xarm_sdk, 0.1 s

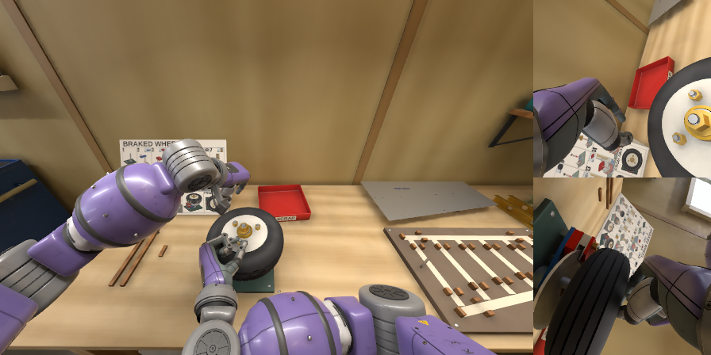R 428 68 989, 84 -48 -24, 51 86 5, 1, tips 15 34 124, 16 55 125, 7 45 63, -10 43 56. L 556 95 1032, 33 23 -92, -76 65 -11, 9, tips 15 -29 124, 15 -64 125, 6 -43 74, -10 -40 66. Base. Head 0 34. Camera 165 0 1358, 83 0 -56, 0 -100 0
right.set_servo_cartesian([428.3, 68.4, 989.1, 169.1, 75.7, 139.1])
right.set_gripper_position(7)
right.move_thumb(14.7, 34.2, 124.5)
right.move_index(16.3, 55.4, 125.1)
right.move_middle(6.8, 44.7, 63.1)
right.move_ring(-10.2, 43.0, 55.6)
left.set_servo_cartesian([555.7, 94.8, 1031.8, -173.3, 22.7, -127.9])
left.set_gripper_position(84)
left.move_thumb(14.9, -29.4, 124.0)
left.move_index(15.3, -64.4, 125.4)
left.move_middle(6.4, -43.3, 74.3)
left.move_ring(-9.8, -40.3, 65.7)
base.move(0.0, 0.0, 0.0)
head.move(0.1, 34.4)

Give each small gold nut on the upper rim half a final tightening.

right.set_servo_cartesian([428.9, 68.0, 989.6, 169.9, 75.9, 136.2])
right.set_gripper_position(0)
right.move_thumb(20.4, 71.7, 105.4)
right.move_index(23.2, 22.5, 106.1)
right.move_middle(6.8, 44.7, 63.8)
right.move_ring(-10.2, 42.4, 55.6)
left.set_servo_cartesian([555.6, 94.7, 1031.8, -173.3, 22.7, -127.9])
left.move_thumb(15.1, -29.8, 124.0)
left.move_index(15.2, -64.5, 125.4)
left.move_middle(6.2, -43.3, 73.8)
left.move_ring(-9.8, -40.3, 65.8)
